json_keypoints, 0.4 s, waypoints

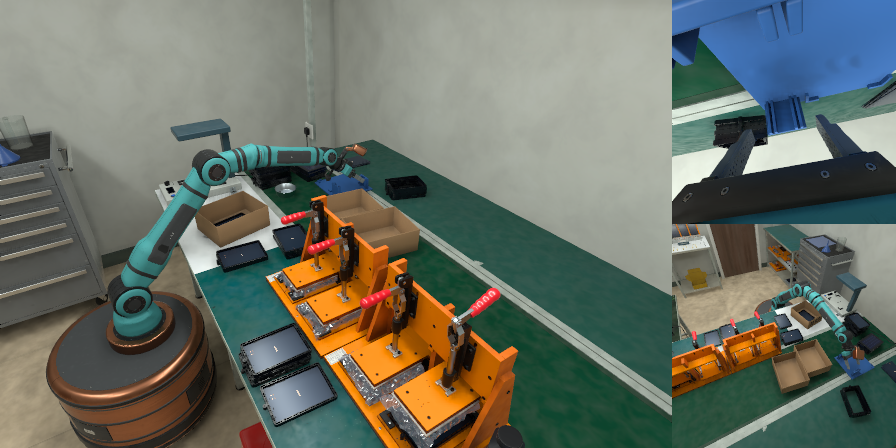R 1181 96 81, 76 -1 -65, 1 100 0, 85. Base. Camera 168 -1445 967, 42 73 -54, 86 -51 -1
{"arm": {"points": [1089.5, 97.6, 158.6, 1180.0, 43.5, 80.8, 1181.5, 148.5, 80.5]}, "base": [0.0, 0.0, 0.000]}

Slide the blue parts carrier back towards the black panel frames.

{"arm": {"points": [980.1, 98.7, 159.3, 1070.6, 44.3, 81.8, 1072.3, 149.3, 81.2]}, "base": [0.2, 0.3, 0.000]}
